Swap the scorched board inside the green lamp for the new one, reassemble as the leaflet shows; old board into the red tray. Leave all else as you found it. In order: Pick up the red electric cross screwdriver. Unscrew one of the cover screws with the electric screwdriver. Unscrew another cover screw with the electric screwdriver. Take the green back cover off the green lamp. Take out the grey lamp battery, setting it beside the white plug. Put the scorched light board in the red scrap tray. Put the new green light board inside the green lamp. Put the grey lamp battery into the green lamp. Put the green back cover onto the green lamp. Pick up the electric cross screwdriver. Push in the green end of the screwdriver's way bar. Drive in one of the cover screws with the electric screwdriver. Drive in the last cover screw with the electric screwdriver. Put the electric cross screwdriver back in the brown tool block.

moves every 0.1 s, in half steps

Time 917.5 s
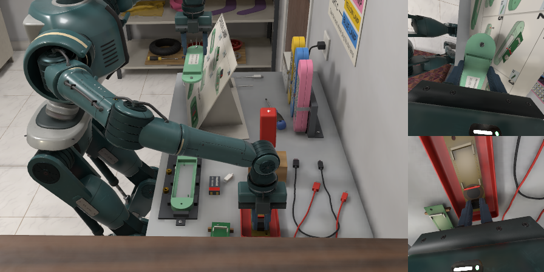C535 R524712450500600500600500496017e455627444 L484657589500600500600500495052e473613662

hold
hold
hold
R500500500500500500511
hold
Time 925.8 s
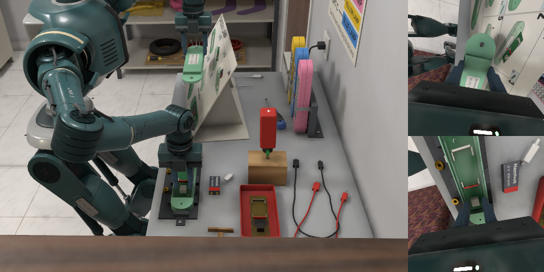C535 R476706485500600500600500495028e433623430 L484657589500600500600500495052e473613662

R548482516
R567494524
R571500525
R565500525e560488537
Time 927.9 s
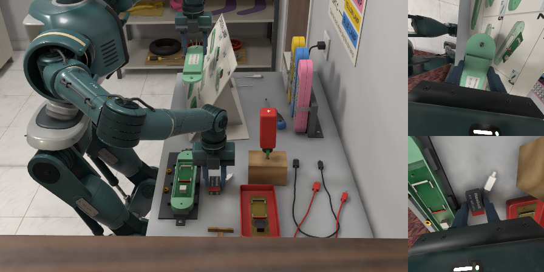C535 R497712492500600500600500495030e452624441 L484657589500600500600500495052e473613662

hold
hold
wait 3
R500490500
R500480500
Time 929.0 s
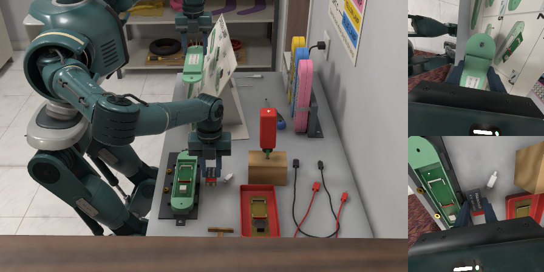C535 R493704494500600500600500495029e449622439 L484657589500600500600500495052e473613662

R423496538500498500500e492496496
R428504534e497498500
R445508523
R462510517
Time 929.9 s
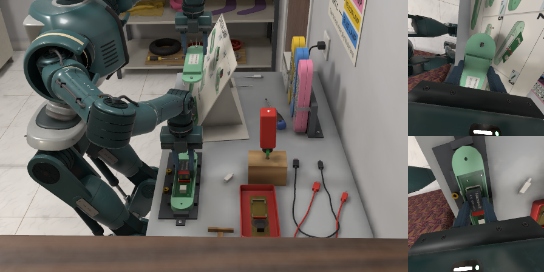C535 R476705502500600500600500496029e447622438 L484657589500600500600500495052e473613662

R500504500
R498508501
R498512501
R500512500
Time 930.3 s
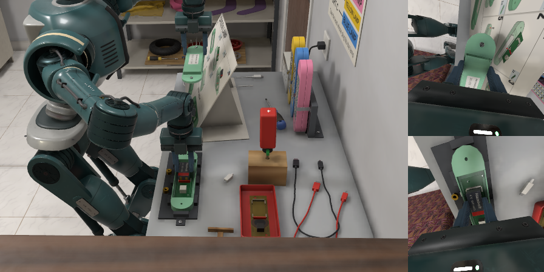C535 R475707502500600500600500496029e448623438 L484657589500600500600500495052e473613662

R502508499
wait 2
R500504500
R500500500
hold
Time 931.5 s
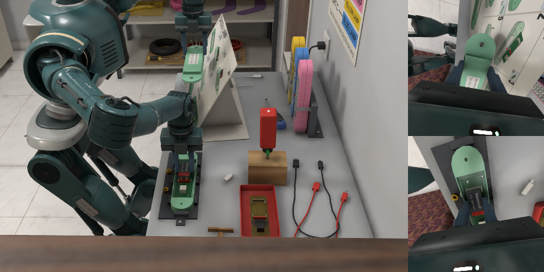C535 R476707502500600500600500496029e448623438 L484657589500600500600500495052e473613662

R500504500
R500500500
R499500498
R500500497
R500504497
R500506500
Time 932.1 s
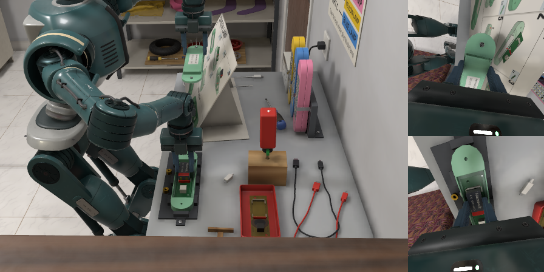C535 R476707502500600500600500496029e448623438 L484657589500600500600500495052e473613662

R500508500
hold
hold
R500504500
R500500500
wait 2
R500504503
R500506503
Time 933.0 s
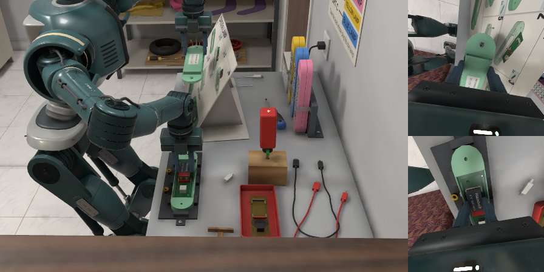C535 R476707502500600500600500496029e448623438 L484657589500600500600500495052e473613662

R500508500
hold
hold
R500502500
R500500500
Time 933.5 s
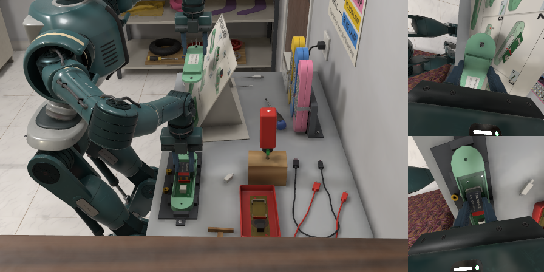C535 R476707502500600500600500496029e448623439 L484657589500600500600500495052e473613662

hold
R500500503
R500504503
R500506500
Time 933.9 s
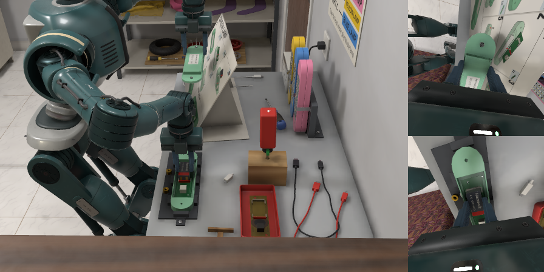C535 R476707503500600500600500496029e448623438 L484657589500600500600500495052e473613662

R500508500
hold
hold
R500502500
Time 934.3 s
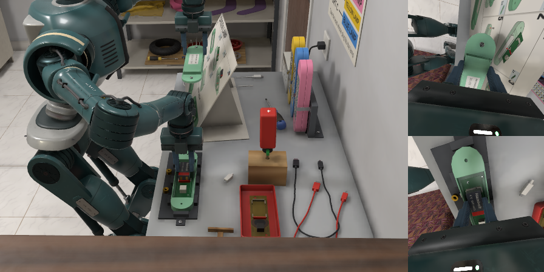C535 R476707503500600499600500495029e449623439 L484657589500600500600500495052e473613662

R500496500
R500496497
R502498496
R500504497
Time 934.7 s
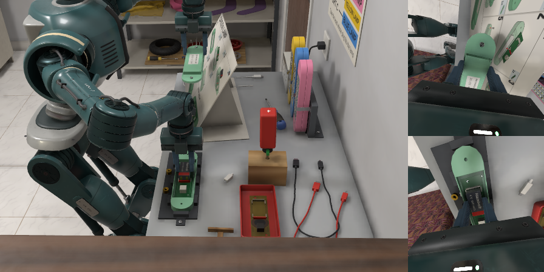C535 R476706502500600500600500496029e448623438 L484657589500600500600500495052e473613662

R500508500
R500508500
hold
R500500500
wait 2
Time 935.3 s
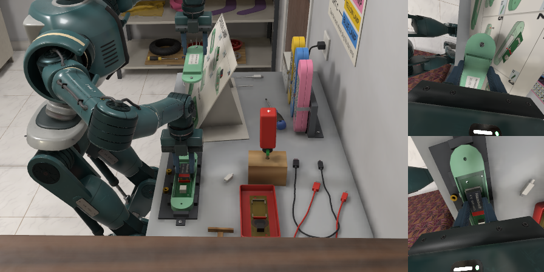C535 R476708502500600500600500496029e448624438 L484657589500600500600500495052e473613662

R500504500
R500508500500500500510
hold
hold
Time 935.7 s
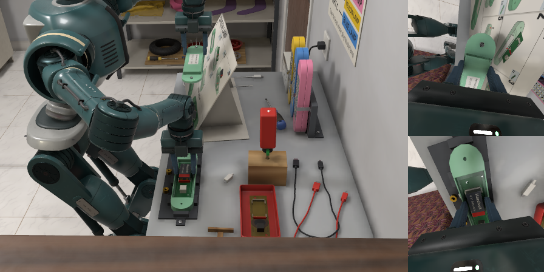C535 R476709502500600500600500496039e448624438 L484657589500600500600500495052e473613662

hold
R500498500
R500488500e499486498
R500474500
R503460500
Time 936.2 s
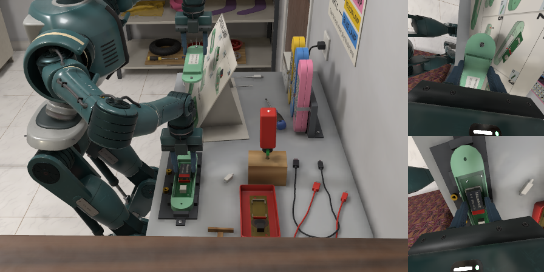C535 R476706502500600500600500496039e448622438 L484657589500600500600500495052e473613662

R507448499 L500502497
R522432498 L498506478
R537418499500500500526 L494512457
R552414498 L491518433
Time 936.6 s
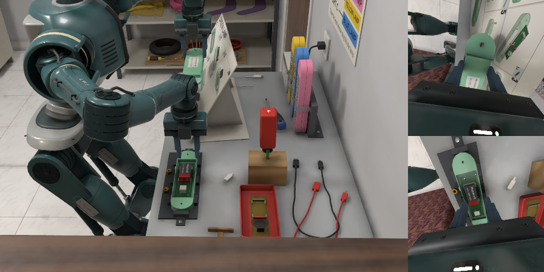C535 R480692502501600500600499495042e446617438 L483658585500600500600500495052e475613658

R558412500500502500500 L490524416
R561412500e516458520 L490526406
R563412499498502501500 L486528402
R563412499 L486528402e530504405
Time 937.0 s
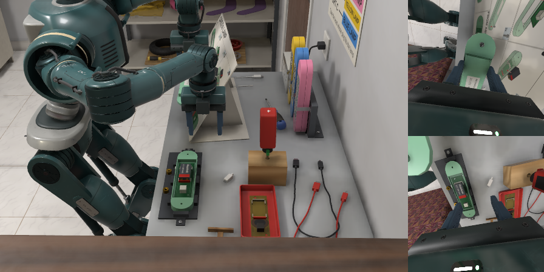C535 R492675502500600500600500494065e449609441 L481663568500600501600500495052e484614639

R563414499 L485528400e523504403
R566416499500502500500 L486528402e516510401
R571424500 L486530402e509512401
R587450503 L487530400e502510402
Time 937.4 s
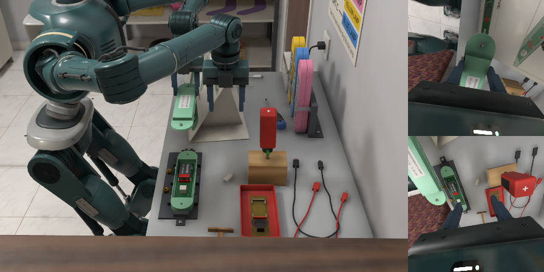C535 R508655501500600500600500493065e455602448 L478670544500600501600500495052e487616618

R596478506 L487530400
R597496503500502500500 L493536404
R587500500 L500546413
R567502498 L514564430
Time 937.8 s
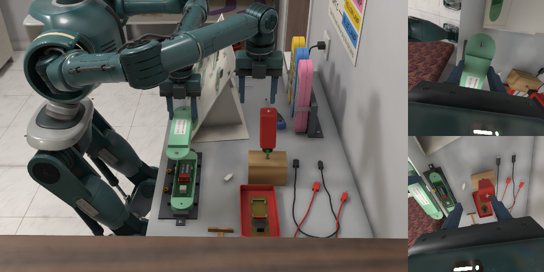C535 R526652502499600500600501492065e465602460 L476677526500600501600500495052e485620597

R546502500 L527578451
R524504499 L533578471
L533572484
L527556492499498498500e494526487
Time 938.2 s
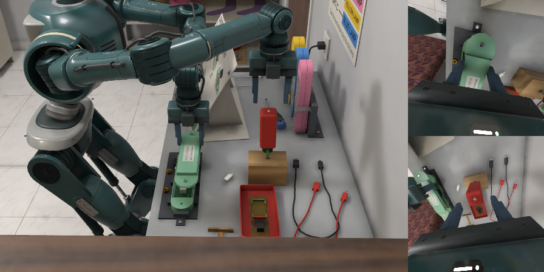C535 R534652501499600500600501492065e469602465 L482694516500600500600500495052e483630590

R500500500 L519538495e496514495
L512518499
hold
hold
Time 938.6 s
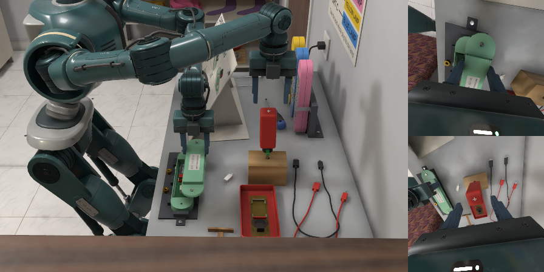C535 R534652501500600500600500492065e469602465 L484699515500600500600500496052e482632589

hold
hold
R498518501500502500500 L484504492
R496538501 L469510484500502500500
R497558500500502500500 L465516482
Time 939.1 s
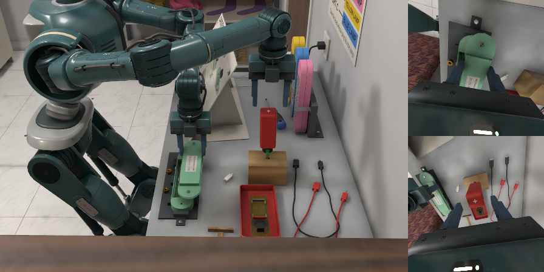C535 R534656501500600500600500491065e469604464 L481700514500600500600500495052e481633587

R500566500 L473518485
R500570500 L484518492
R502564499 L495516497
R500552500 L500516500
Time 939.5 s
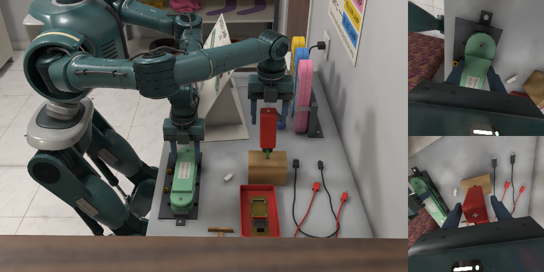C535 R534670501500600500600500491065e469610462 L478704512500600500600500495052e480635585

R500538500 L500514500
R501518502 L500508500
hold
hold
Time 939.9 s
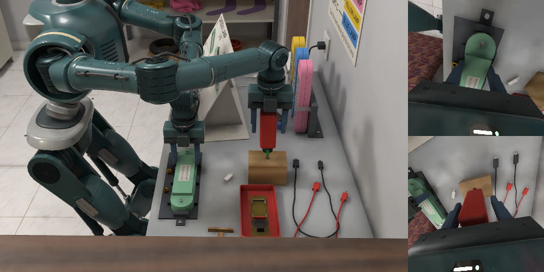C535 R534675501500600500600500491065e470612462 L477706512500600500600500495052e480636585

R500500500500500500460
R500500500500500500460
R500500500500500500460
R500500500500500500460
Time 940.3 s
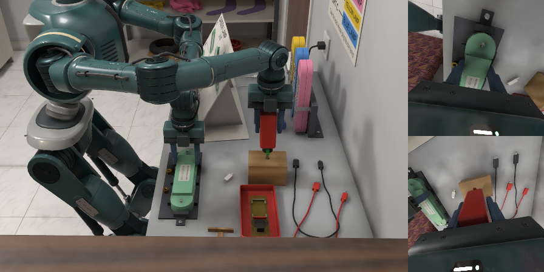C535 R534675501500600500600500491047e470612462 L477706512500600500600500495052e480636585

R500500500500500500460
R497500500500500500490
R497500500500500500490
R500500500501500502490
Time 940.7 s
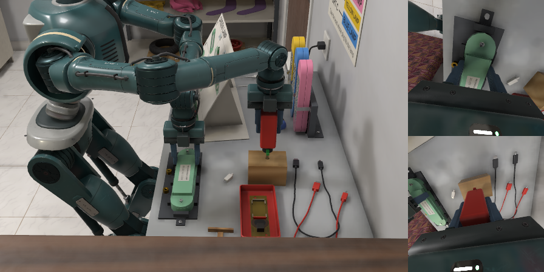C535 R534675501501600500600499491042e470612462 L477706512500600500600500495052e480636585

hold
hold
hold
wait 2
R498488501e498490501
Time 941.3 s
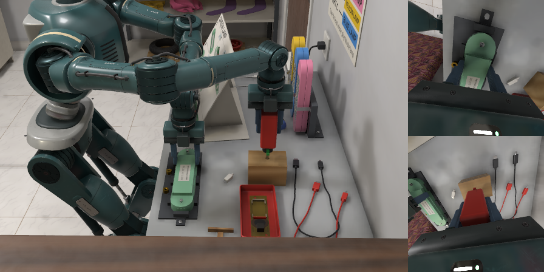C535 R534675501500600500600500491042e470612462 L477706512500600500600500495052e480636585

R498474501e497480502
R500452500
R499434498
R498420501
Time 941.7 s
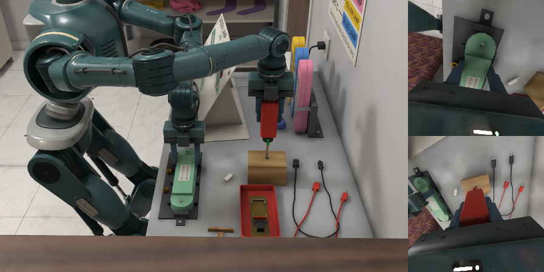C535 R534664501500600500600500491042e469608463 L478706512500600500600500495052e480636585

R494422499500504500500
R477446490504528502500
R458476479508554504500 L500502500500500500512
R449492474509568505500
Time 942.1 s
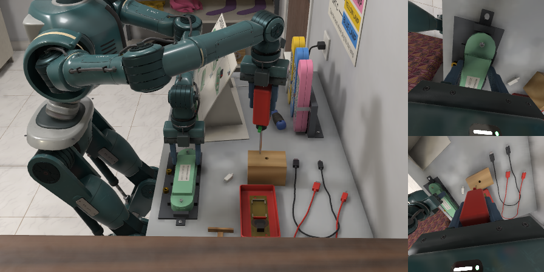C535 R528655499499600504594503465042e465603459 L478706512500600500600500495061e480636585

R447494475509572508500 L500498500
R447494475510574510500 L500486500
R445494475509574511500e453496453 L500472500
R445492475508572514500e451494457 L499456498
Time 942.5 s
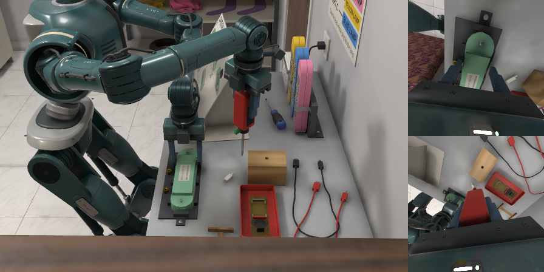C535 R516654494496599512561512422042e455603448 L478702512500600500600500495064e480635585

R445490475508572514500e449498458 L498448497499500498500
R445492475508572517500e451504460 L497448492489496496500
R446494474506572518500e450506463 L496450485477492493460
R447494475506572518500 L494450482468488492460
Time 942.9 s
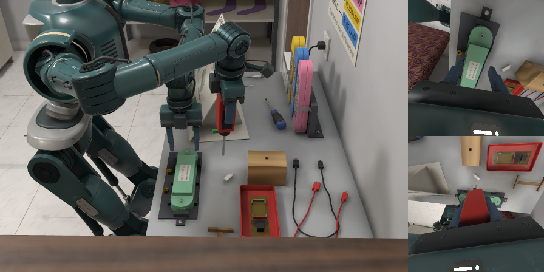C535 R504653488494598520511521403042e445604440 L477691510504599488600496499054e482629588

R446492477506572521500 L491452479465488492460
R445492475505570522500 L491450476464488493460e513484538
R446492474506570523500 L493450478464488493460
R446492474506570523500 L491450479464488493500
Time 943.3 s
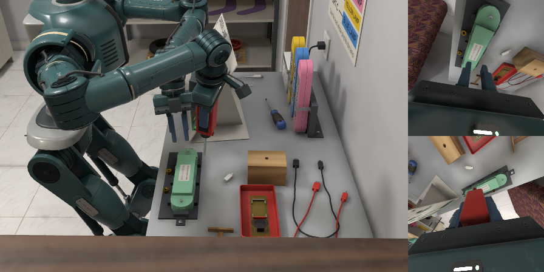C535 R493651483491595529457523413042e433607433 L475680505512592463599491510018e485626597

R445492475504568525500 L491450479464490493500
R446492477504568528500 L493448478463490496500
R447492475504568530500 L491448479463490496500
R451492477502562529500 L492448481463490496500
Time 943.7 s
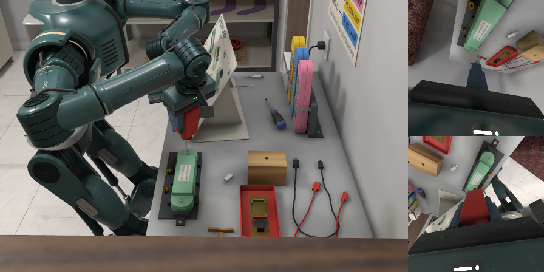C535 R481650478489592536417511446042e421613428 L473669501519579441598492520000e486627603

R458494479501552524500 L492450481463490496500
R468494485502540519500 L492448481462492497500
R477496490501528514500 L492448481463492499500
R489496496501514507500 L494454482466492499500
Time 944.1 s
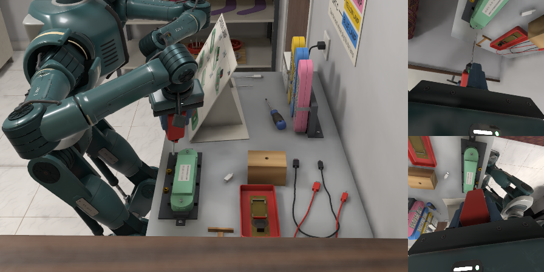C535 R474649475488591540405500470042e414617426 L471658496524560423596497528000e487631606

L495464481470494498500
L500484472482498499500e497518490
L506500465492500499500
L508508468
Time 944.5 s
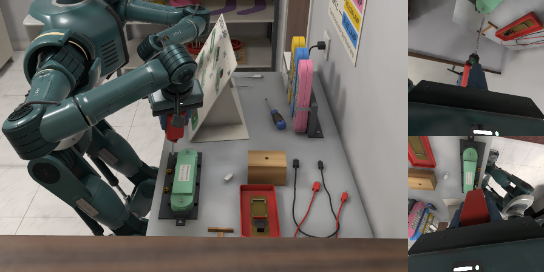C535 R474649475488591540405500470042e414618426 L471655490526550417596500530000e486636604

L505510478
L506510482
L506510485
R498498501 L504506489
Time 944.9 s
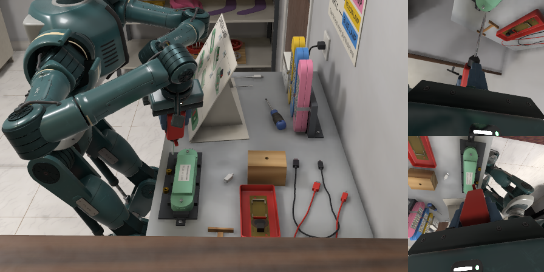C535 R475649475488591540405500470042e414618426 L473657486526550417596500529000e485637601

hold
hold
hold
L495490519
L487480541
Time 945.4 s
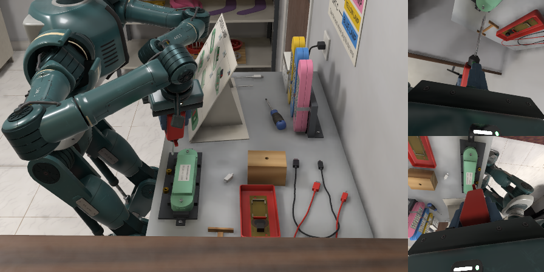C535 R474649475488591541405500470042e413618426 L472656489526550417596500529000e485637602

L481480566502500503500
R500500500 L478488579508500504540e509478557
R500506500493498498500 L479510580521500507540e507466548
R499512498487494493500 L482532578530500509540e504462538
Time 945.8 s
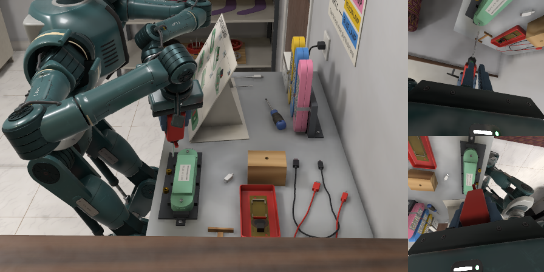C535 R474650475488592537405500469042e414618426 L468656505524559423596500530016e487633613

R496520498480492491500 L484546576537500511540e503470533
R496526498476490489500 L484550576538500513540e501476527
R496532498472488487500e501494502 L484552576538500513500e501480527
R496532498470486488500 L487554577537500511500
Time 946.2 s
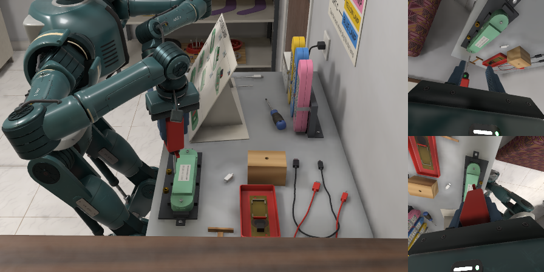C535 R474657474494598518408502461042e414618426 L465666521518579441595500530052e488627619

R497526500473488488500 L485552578537502511500
R497524500475490491500 L485550578537502511500
R497516500482492494500 L484548576537500511500
R497510500489494496500 L484548576538500513500
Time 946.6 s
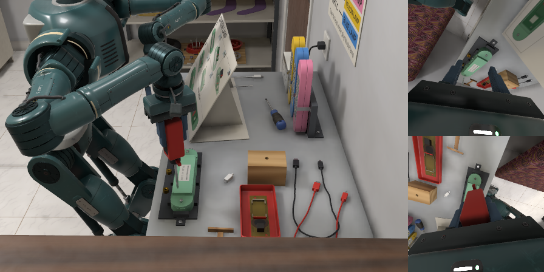C535 R473662474499600502411500454042e415616426 L461677538511593465596500529060e487626624

L485548578538500513500
R500500500497500500500 L487546577537500511500
L486542572533500510500e499496508
L487536564530500509500
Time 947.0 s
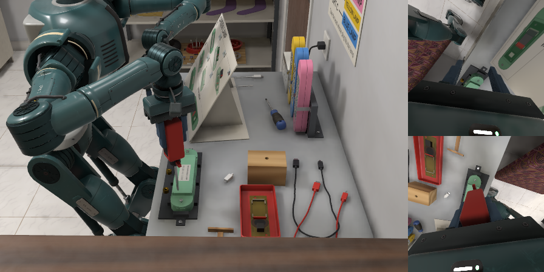C535 R473662474500600500411500454042e416616426 L459686554503599490596500529060e487626627

L490528549523500507500
L495520532515500506500
L498510517508500504500
hold
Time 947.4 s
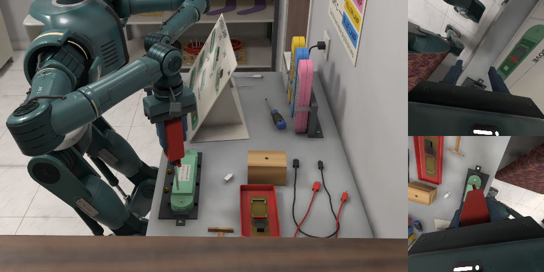C535 R473662474500600500411500454042e416616426 L458690560500600500596500530060e487626628

hold
hold
hold
R506508488
R511516479
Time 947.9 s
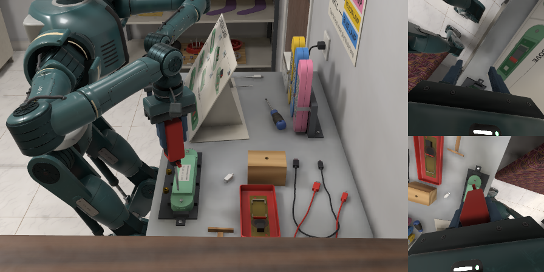C535 R473663474500600500411500453042e415617426 L458690560500600500596500529060e487626628

R509520480
R507516489
R502516496 L498500501
R500516500
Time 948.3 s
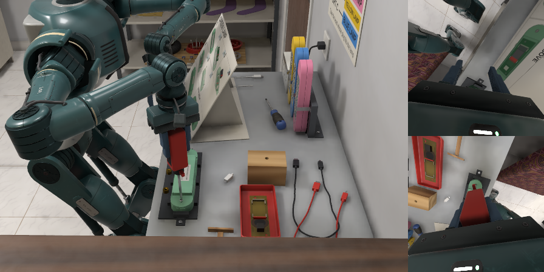C535 R475667471500600500411500454042e415618426 L458690560500600500596500529060e487626628

R498518501
R500526500
R500528500
hold
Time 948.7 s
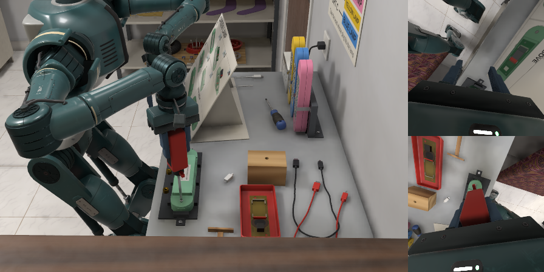C535 R475667471500600499411500454042e415618426 L457690560500600500596500529060e487626628

hold
hold
hold
R500526497
